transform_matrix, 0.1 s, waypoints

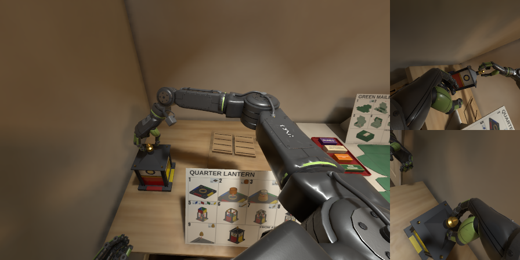R 541 -58 231, 1 0 -100, 11 99 0, 33, tips 15 23 124, 23 71 125, 7 70 126, -10 41 66, -22 39 59. L 272 99 152, 42 -90 8, -88 -39 26, 26, tips 15 -27 124, 21 -67 125, 4 -67 126, -12 -68 122, -27 -70 109. Base. Camera 96 -39 678, 67 -34 -66, -45 -89 0
right matrix: -0.994 0.109 0.006 0.541 0.109 0.994 -0.001 -0.058 -0.006 0.000 -1.000 0.231; gripper: 0.033; thumb: 0.015 0.023 0.124; index: 0.023 0.071 0.125; middle: 0.007 0.070 0.126; ring: -0.010 0.041 0.066; little: -0.022 0.039 0.059
left matrix: 0.203 -0.884 0.420 0.272 0.182 -0.387 -0.904 0.099 0.962 0.260 0.082 0.152; gripper: 0.026; thumb: 0.015 -0.027 0.124; index: 0.021 -0.067 0.125; middle: 0.004 -0.067 0.126; ring: -0.012 -0.068 0.122; little: -0.027 -0.070 0.109
base: 0.000 0.000 0.000

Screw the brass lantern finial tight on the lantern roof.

right matrix: -0.777 -0.629 0.007 0.541 -0.629 0.777 0.001 -0.056 -0.006 -0.003 -1.000 0.229; thumb: 0.015 0.022 0.124; index: 0.024 0.070 0.125; ring: -0.010 0.041 0.065; little: -0.021 0.039 0.059
left matrix: 0.201 -0.885 0.420 0.272 0.182 -0.388 -0.904 0.099 0.962 0.258 0.083 0.151; gripper: 0.025; index: 0.021 -0.067 0.126; middle: 0.004 -0.067 0.125; ring: -0.012 -0.067 0.122
